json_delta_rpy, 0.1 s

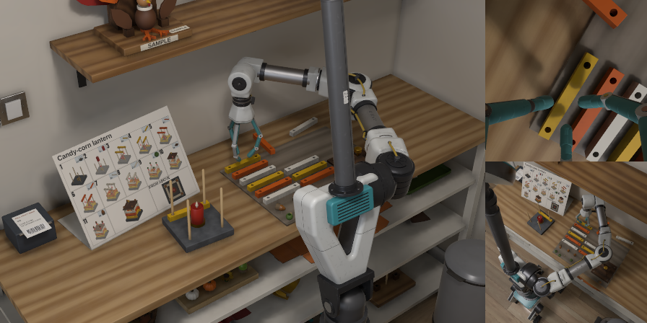R 665 -82 58, 0 0 -100, -100 -6 0, 35, tips 0 -24 199, 20 12 199, -20 12 199. Base. Camera -1100 1053 1482, 69 -45 -57, -54 -84 0

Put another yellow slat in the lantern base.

{}
